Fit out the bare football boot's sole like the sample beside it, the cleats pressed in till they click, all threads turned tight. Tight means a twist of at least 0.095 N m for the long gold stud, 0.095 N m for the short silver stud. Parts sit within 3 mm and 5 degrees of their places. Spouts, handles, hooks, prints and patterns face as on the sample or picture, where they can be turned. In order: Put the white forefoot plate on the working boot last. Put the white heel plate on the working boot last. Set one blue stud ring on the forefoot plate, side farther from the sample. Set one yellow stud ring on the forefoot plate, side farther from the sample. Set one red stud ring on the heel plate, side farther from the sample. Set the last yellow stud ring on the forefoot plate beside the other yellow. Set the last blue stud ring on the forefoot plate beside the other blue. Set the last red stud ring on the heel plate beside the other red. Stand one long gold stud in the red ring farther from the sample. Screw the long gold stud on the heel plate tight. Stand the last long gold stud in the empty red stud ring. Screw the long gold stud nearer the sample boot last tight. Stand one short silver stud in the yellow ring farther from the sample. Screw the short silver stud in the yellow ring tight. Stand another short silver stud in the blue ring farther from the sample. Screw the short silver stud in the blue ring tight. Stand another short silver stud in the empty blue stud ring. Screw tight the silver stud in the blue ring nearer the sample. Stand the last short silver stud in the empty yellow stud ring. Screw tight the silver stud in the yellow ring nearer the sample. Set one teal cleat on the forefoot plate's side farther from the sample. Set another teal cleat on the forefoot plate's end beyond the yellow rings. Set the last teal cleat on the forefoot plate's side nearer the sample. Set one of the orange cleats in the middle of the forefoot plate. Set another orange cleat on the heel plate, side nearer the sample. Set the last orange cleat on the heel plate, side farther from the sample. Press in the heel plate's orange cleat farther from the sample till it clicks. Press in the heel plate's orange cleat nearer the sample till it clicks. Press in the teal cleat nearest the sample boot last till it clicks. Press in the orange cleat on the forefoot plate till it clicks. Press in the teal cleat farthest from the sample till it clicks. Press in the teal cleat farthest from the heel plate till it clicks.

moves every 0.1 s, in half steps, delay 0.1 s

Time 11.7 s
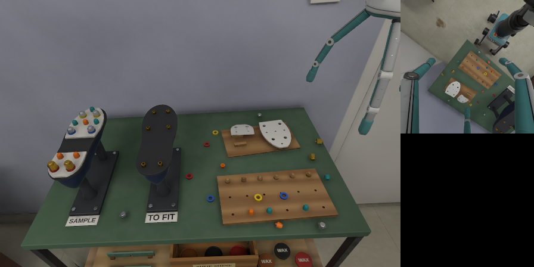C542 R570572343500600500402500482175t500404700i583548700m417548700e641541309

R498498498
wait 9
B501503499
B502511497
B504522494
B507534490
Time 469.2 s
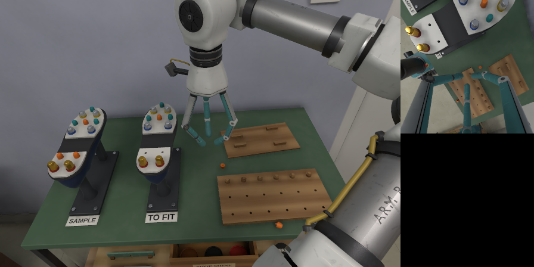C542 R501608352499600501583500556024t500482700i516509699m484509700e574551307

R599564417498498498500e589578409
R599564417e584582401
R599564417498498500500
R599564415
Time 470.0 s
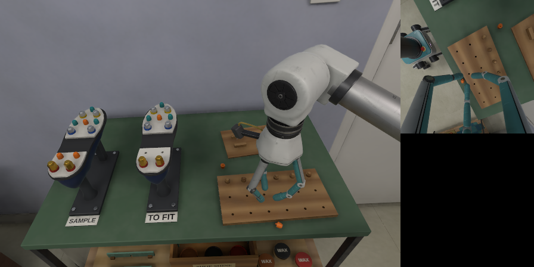C542 R533629327499600501581501558024t500482700i516509699m484509700e599580275

R531568471
R512546486
R502524494
hold
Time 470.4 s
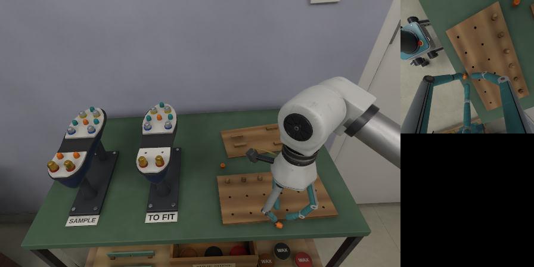C542 R539640322500600500581501559024t500482700i516509699m484509700e602591264

R498500498
hold
hold
Rt500499500i478488491m499501500
Ri478487491
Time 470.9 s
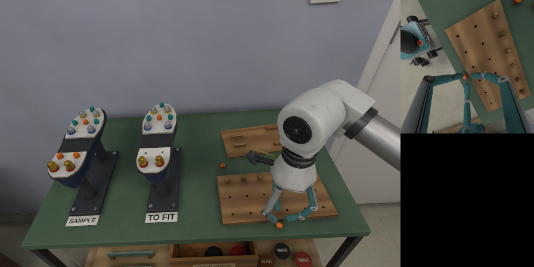C542 R539641322500600500581500559023t500482700i515508699m484509700e602591263

Ri478487490
Ri480488487
Ri480489486
Ri481489485
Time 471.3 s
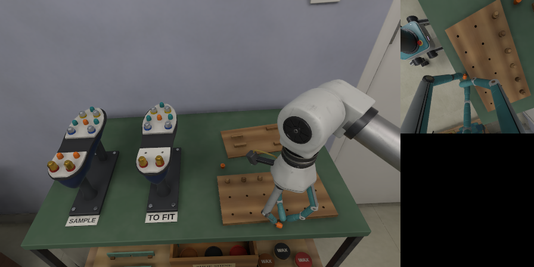C542 R539641322500600500581500559027t500481700i483490683m483510700e602591263

Ri487493487
Ri492495489
Ri496498491
Ri497498492
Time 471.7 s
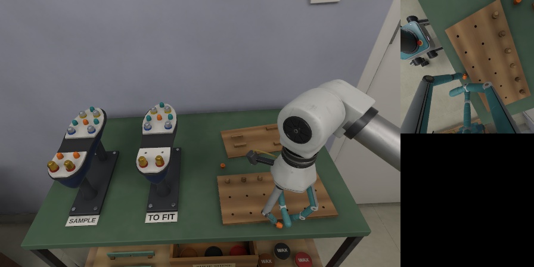C542 R539641322500600500581500559040t500481700i466480666m483510700e602591264

Ri498499492
Ri498499492
Ri498499492
Ri498499491
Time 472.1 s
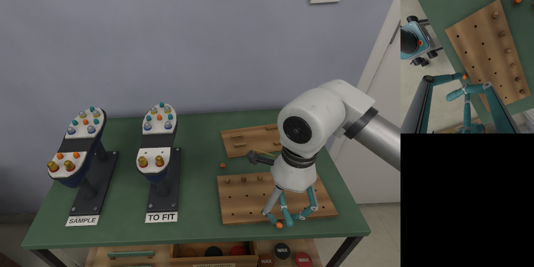C542 R539641322500600500581500559042t500481700i463479655m483510700e602591264

R498506498i500500498
R498522498500502500500i500500498
R498536498i500500498
R498542498i500500498
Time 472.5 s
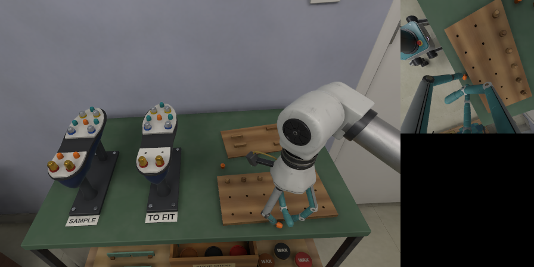C542 R539643322500600500581501559043t500481700i462478649m483510700e602592263

R498534498i500500498
R498520498i500500498
Ri500500498
Ri500500498
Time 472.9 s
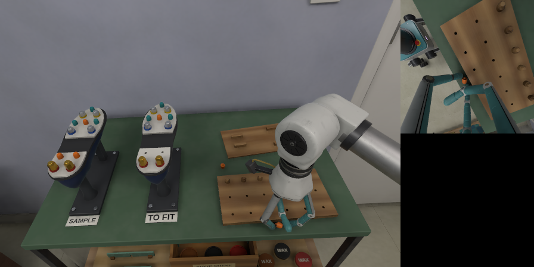C542 R539648322500600500581501558043t500481700i462478646m483510700e602593262

Ri500500498
Ri500500498
Rt500502501i500500498m498501500
Rt500503500i500500498m505497499
Rt500503500i500500498
Rt500505499i500500498m505497499
Ri500500497
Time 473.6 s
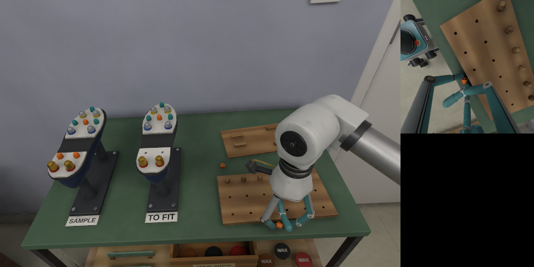C542 R539648322500600500581501558039t500483700i461478642m486508699e602593262

hold
Ri500500498m502498499
Ri500500498
Ri500500498
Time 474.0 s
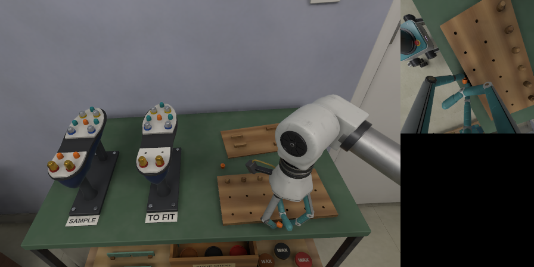C542 R539648322500600500581501558037t500485700i461478639m487508699e602593262

Ri500500497
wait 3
R498496498
hold
hold
Rt500504499i500500497m503497499
hold
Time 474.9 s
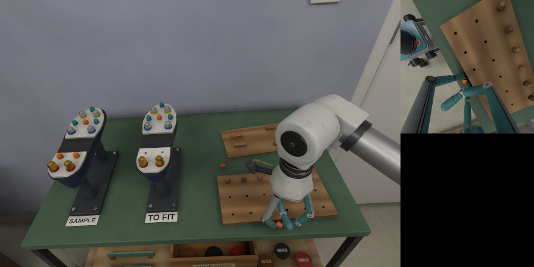C542 R539648322500600500581501558037t500485700i461478635m487508699e602593262

hold
Ri500500497m503496499
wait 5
R498482504500504500500
R500466512500510500500
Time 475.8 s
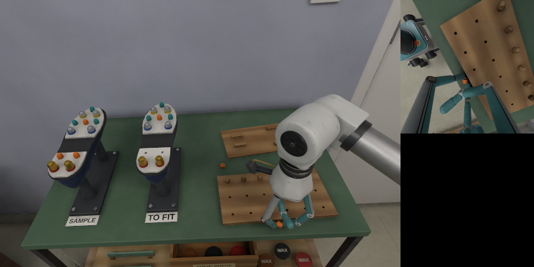C542 R539648322500600500581501558037t500486700i461478630m487509699e602593262

R501458532500520500500
R504462552500530498500
R506476564500534498500
R508492566500534500500
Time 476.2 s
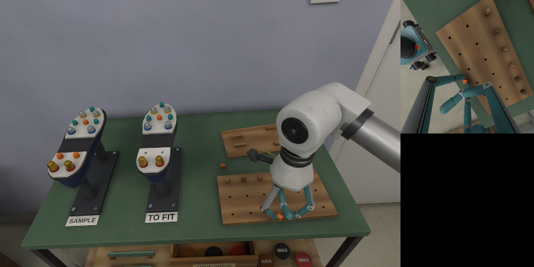C542 R540643326499600500586501551037t500486700i461478630m487509699e602590265

R504510548500524500500
R503522528502516500500
hold
R500510502
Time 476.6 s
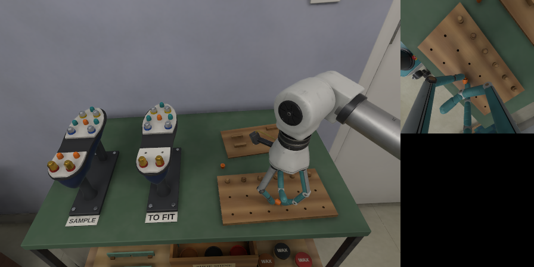C542 R541644335500600499593501537037t500486700i461478630m487509699e600587271

hold
hold
hold
hold
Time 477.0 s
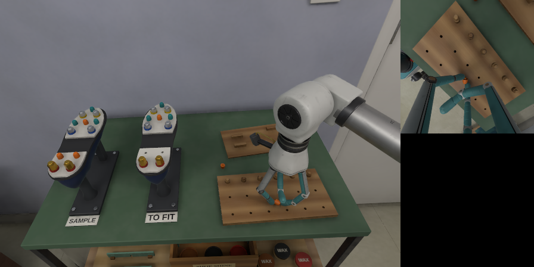C542 R541645335500600500593500536037t500486700i461478630m487509699e601588271

Rt500498499i500500497m498501499
hold
Rm498501499
Rt500496501i500500498m497502501
Rt500495501i500500498m497501501
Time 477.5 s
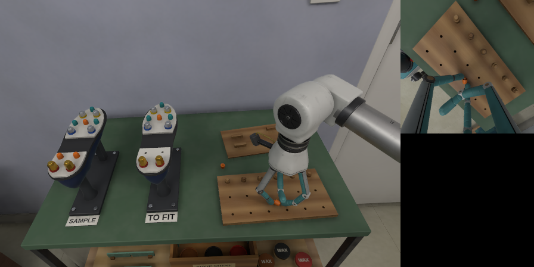C542 R541645335500600500593500536039t500484699i462478627m486510698e601588271

Ri500500498m498500501
Rt500499500i500500498
Ri500500498
Ri500500498
Ri500500498
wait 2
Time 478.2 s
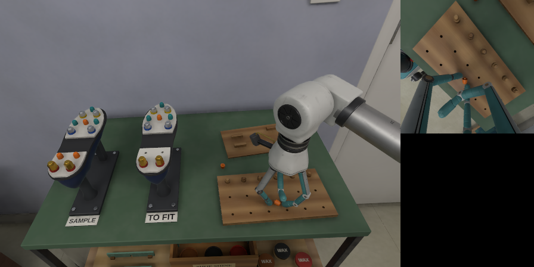C542 R541645335500600500593500536044t500480700i462478622m483510699e601588271

Rt500503500m502499501
hold
Rm502499500
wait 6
R498484498500496502500
R498472498502492504500
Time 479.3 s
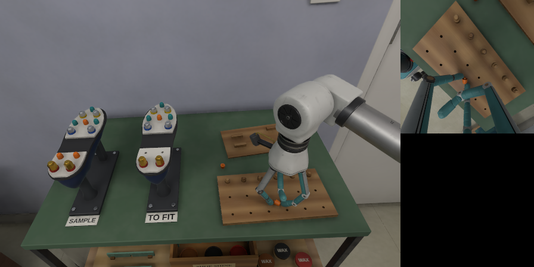C542 R541645335500600500593500536040t500483700i462478622m485509699e601588271

R498468498508484508500
R500474496514474510500
R502480494518466515500
R502484492519462515500
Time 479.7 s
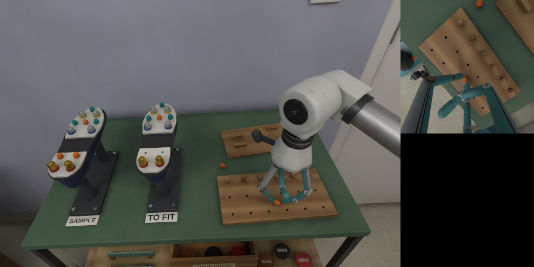C542 R541642335496600503590502543040t500483700i462478622m485509699e601589268

R502484494521462517500
R502486494523462515500
R502486494525462515500
R502488492526462513500e498552434
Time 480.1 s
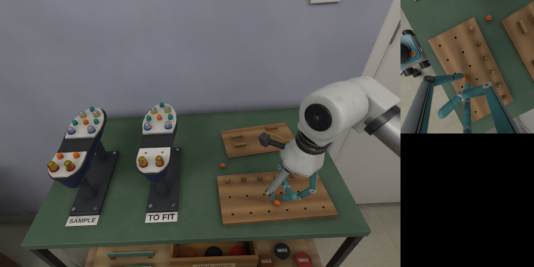C542 R541639335486598512579504561040t500483700i462478622m485509699e602595259

R500488492528462511500e496556438
R500488492528462511500
R500492490528462511500
R500498490530462509500
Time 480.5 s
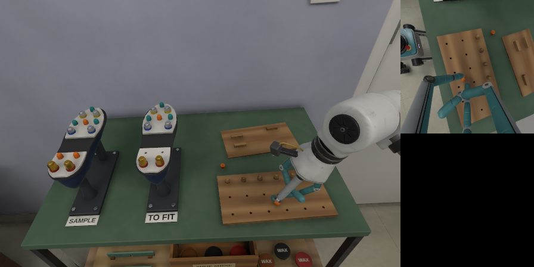C542 R541637335476594523565498576040t500483700i462478622m485509699e602603249

R500504490530464509500
R500508492532464507500
R500510492532466507500
R500512494534466505500e474564437
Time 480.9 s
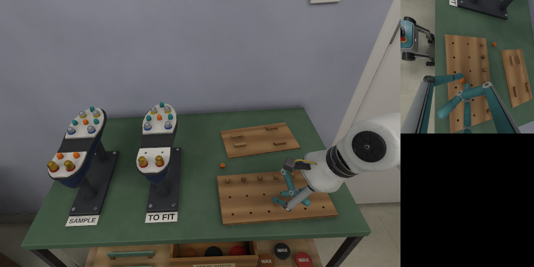C542 R540638334465588531548488587040t500483700i462478622m485509699e600611239

R500514494532470505500e472564443
R500518496528474503500e472562453
R500526496520482503500e475546461
R500534498e481532469
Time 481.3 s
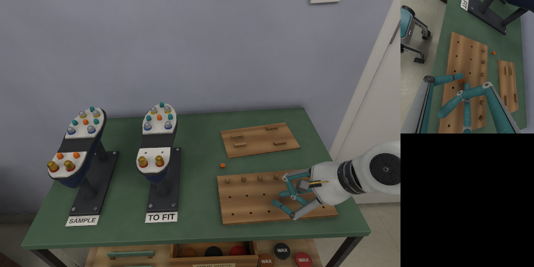C542 R540640334457581539533474591040t500483700i462478622m485509699e596621230

R498530498
hold
hold
Rt500499500
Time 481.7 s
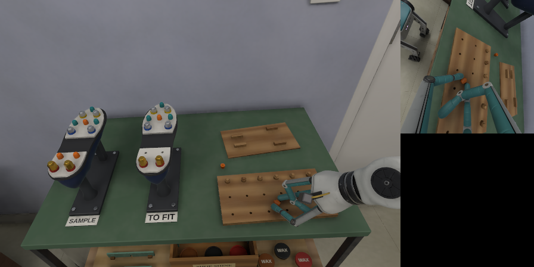C542 R540644334454579541529469591040t500483700i462478622m485509699e593625226

Rt500498500
Rt500497500
Rt500502501m502498501
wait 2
Rt500502501m502498500
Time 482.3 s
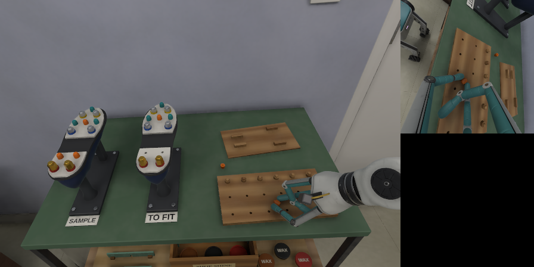C542 R540644334454579541529470591038t500484700i462478622m487508700e593625226

Rm503498500
Rt500502501m503498500
Rt500503500m504498499
Rm505497499
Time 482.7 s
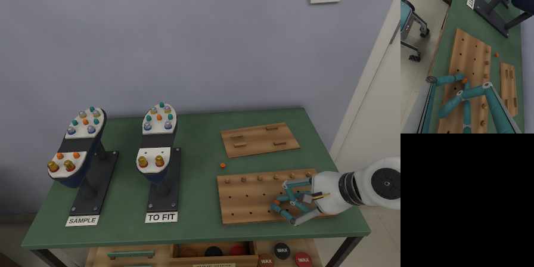C542 R540644334454579541529470591035t500486701i462478622m488507701e593625226

Rt500502500m505496498
Rm504495498
Rm503493498
hold
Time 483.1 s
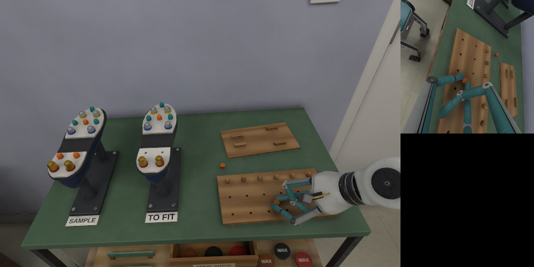C542 R540644334454579541529470591034t500486701i462478622m491507700e593625226

hold
Rt500501500
R496492500
R492474502496504502500
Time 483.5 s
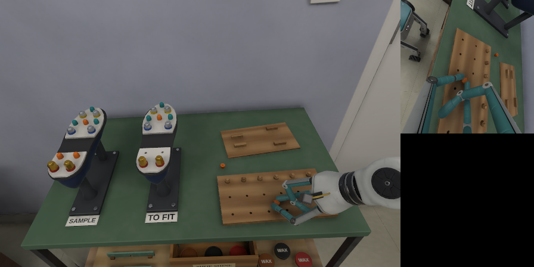C542 R540644334454579541529470591034t500485701i462478622m490506700e593625226

R484458503488508506500
R472446507478514511500m504495498e528442547
R462444509469520515500m504496498e532426559
R454446512463524519500t500502499m504497498
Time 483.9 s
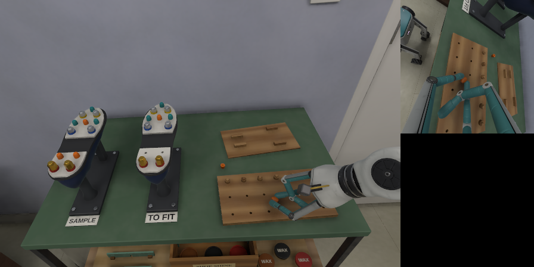C542 R538640335454580539533475591034t500484702i462478622m491505700e596620230

R448448512461526519500m504497499
R443450514459526519500
R441452514459526517500
R441454514459526517500
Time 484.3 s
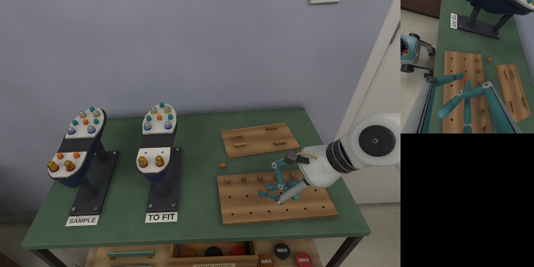C542 R531632336450582528547498588034t500483702i462478622m492505700e601608242

R441456514459526515500
R441454514459528515500
R441454514460528513500
R439456514458528511500
